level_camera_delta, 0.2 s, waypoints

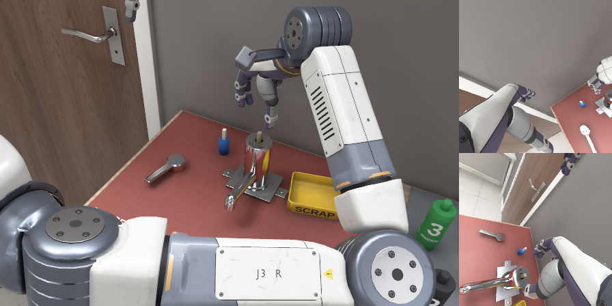R 62 445 613, 0 100 0, -48 0 88, 64, tips 15 7 124, 24 86 126, 6 86 125, -10 40 66, -21 39 59. L -127 286 701, 0 100 0, -45 0 -89, 96, tips 15 12 123, 21 -106 124, 4 -106 125, -13 -107 122, -28 -104 102. Camera 1487, 2 67 74, 100 -3 0

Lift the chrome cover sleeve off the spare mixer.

R509543498500504500501t500500500i500500500m500501500r500500500l500500500 L500500500
